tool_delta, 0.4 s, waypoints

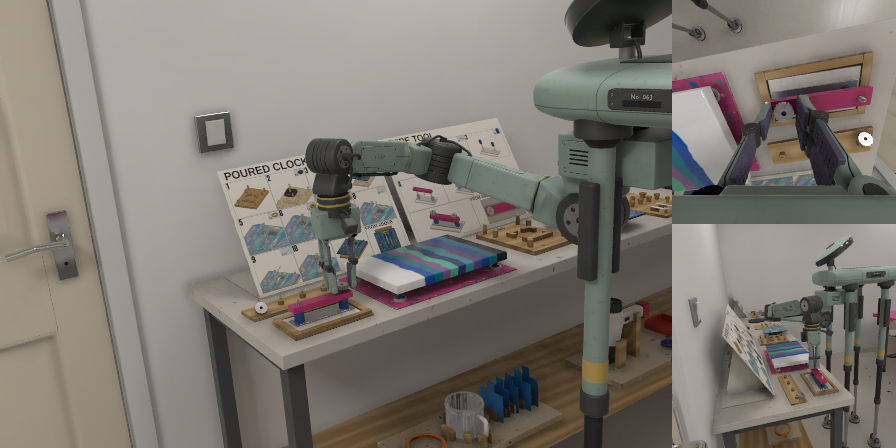R -31 467 1286, 0 100 0, -93 0 -36, 31. Base. Camera 539, -2 26 96, 100 9 0

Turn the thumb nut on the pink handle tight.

R499500501500500398500
